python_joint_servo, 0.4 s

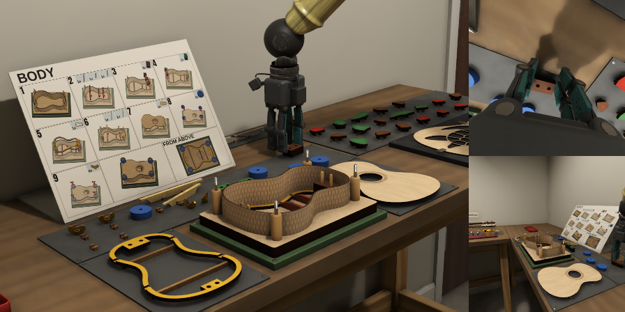R joints 125 36 16 94 -53 -44 31, 776 -416 915, 0 0 -100, -14 -99 0, 41. Torso joints 710. Base. Camera -67 938 1437, 56 -76 -33, -81 -58 -4
arm.servo_j([2.187, 0.629, 0.283, 1.633, -0.925, -0.768, 0.533])
arm.gripper.move(0.041)
torso.move(0.710)
base.move(0.000, 0.000, 0.000)

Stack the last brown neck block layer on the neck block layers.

arm.servo_j([2.306, 0.634, 0.291, 1.782, -0.972, -0.799, 0.392])
arm.gripper.move(0.032)
